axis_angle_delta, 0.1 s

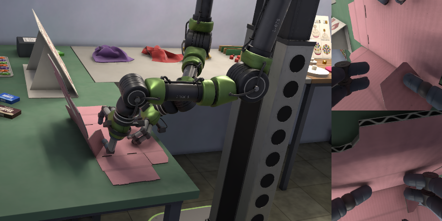R 421 15 9, 75 20 -63, -12 98 17, 40, tips 0 -28 125, 12 29 128, -12 30 130. L 514 57 59, 14 -79 -60, 8 62 -78, 44, tips 0 30 129, 12 -31 130, -12 -30 131. Base. Camera 855 1196 650, -40 -83 -38, -92 38 13

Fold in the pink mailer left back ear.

right position: 0.2 0.1 -1.0; rotation: 0.80 0.40 0.45 0.6; gripper: 4.4; thumb: 0.0 -0.3 0.4; index: 0.0 0.1 0.2; middle: 0.0 -0.1 0.0
left position: 2.1 -2.2 -1.5; rotation: 0.43 0.58 0.70 5.7; gripper: 4.4; thumb: 0.0 0.1 0.0; index: 0.0 0.0 0.1; middle: 0.0 -0.1 0.0
base: 0.0 0.0 0.0
